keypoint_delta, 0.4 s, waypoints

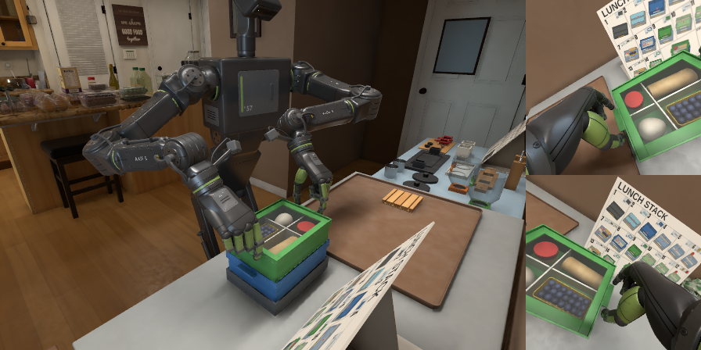R -36 369 478, 11 99 13, 73 1 -68, 35, tips 13 13 124, 14 81 125, 6 43 73, -10 41 65, -22 39 59. L 119 369 647, -13 98 -13, -73 0 68, 34, tips 12 -13 124, 14 -82 126, 6 -44 73, -10 -40 65, -22 -40 58. Base. Camera 512, 0 40 92, 100 0 0

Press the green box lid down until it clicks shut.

R511483513498500503506499495t501496500i501503500m500500501r500500501l500500500 L488482488497500503505500496t501504500i501497500m500500501r500500501l500500501 B500500500
